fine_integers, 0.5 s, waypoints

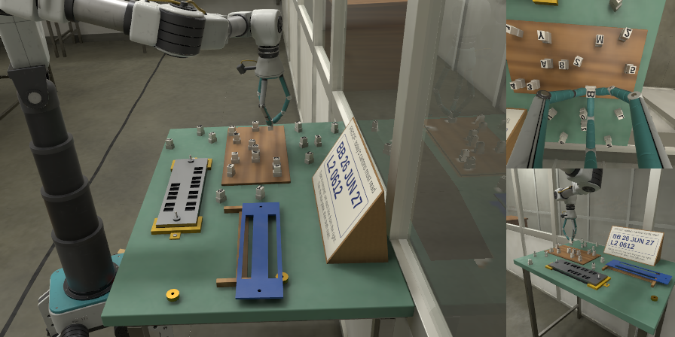R 645 -140 86, 0 -1 -100, 72 70 0, 12, tips 0 -14 198, 12 8 198, -7 4 196. Base. Camera 188 -1366 680, 26 82 -50, 94 -33 -5
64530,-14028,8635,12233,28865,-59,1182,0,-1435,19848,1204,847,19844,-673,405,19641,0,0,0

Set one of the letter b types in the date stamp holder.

51556,-24530,8714,3266,31301,-287,0,0,-180,19395,-149,-598,19194,228,-43,19291,-8,-4,3
